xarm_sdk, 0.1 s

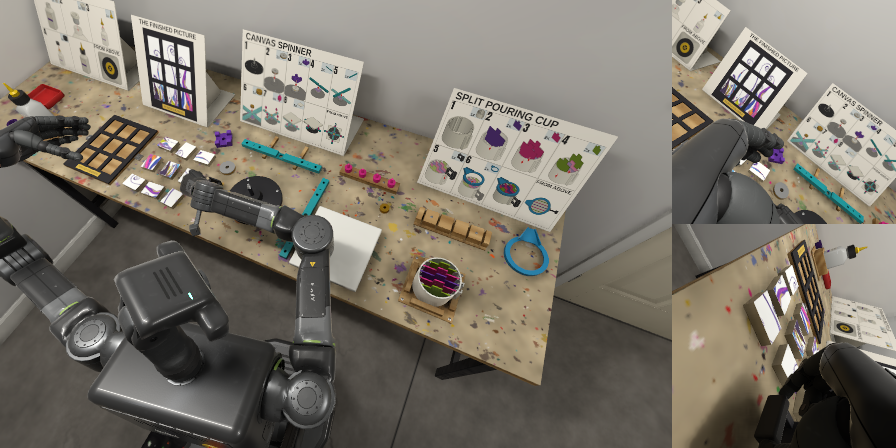R 570 265 39, 54 3 -84, 11 99 11, 26, tips 15 18 124, 15 73 125, 6 44 71, -10 40 62, -21 40 57. L 447 366 381, 42 -78 -46, -84 -53 13, 96, tips 15 12 123, 21 -106 124, 4 -106 125, -13 -107 122, -28 -104 102. Camera 99 -282 899, 45 12 -88, 23 -97 -2
right.set_servo_cartesian([570.2, 265.2, 38.7, 172.8, 32.2, 169.9])
right.set_gripper_position(229)
right.move_thumb(15.0, 17.5, 124.4)
right.move_index(15.4, 73.3, 125.3)
right.move_middle(6.2, 43.5, 70.6)
right.move_ring(-10.2, 40.2, 62.3)
right.move_little(-21.1, 39.8, 56.5)
left.set_servo_cartesian([446.5, 365.8, 381.2, 164.1, -61.1, -43.7])
left.set_gripper_position(850)
left.move_thumb(15.0, 12.0, 123.1)
left.move_index(21.1, -105.6, 124.2)
left.move_middle(4.0, -106.2, 125.3)
left.move_ring(-12.6, -106.9, 121.5)
left.move_little(-28.1, -104.4, 102.2)

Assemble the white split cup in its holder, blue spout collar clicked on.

right.set_servo_cartesian([570.0, 263.0, 86.3, 171.9, 32.3, 168.7])
right.set_gripper_position(97)
right.move_thumb(16.0, 35.9, 121.3)
right.move_index(17.2, 56.9, 121.8)
right.move_middle(6.2, 43.5, 67.6)
right.move_ring(-10.2, 40.2, 59.7)
right.move_little(-20.6, 39.7, 55.1)
left.set_servo_cartesian([446.3, 365.8, 381.3, 164.1, -61.1, -43.6])
